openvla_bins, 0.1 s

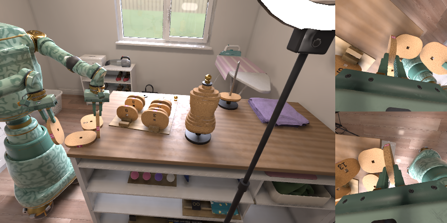R -563 45 827, 13 88 45, -95 23 -18, 15. L -357 9 878, -16 89 43, -94 0 -35, 15. Base. Camera 1443, 5 -84 -53

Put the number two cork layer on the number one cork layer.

126 125 126 128 128 128 0 131 125 127 128 128 128 1 128 128 128
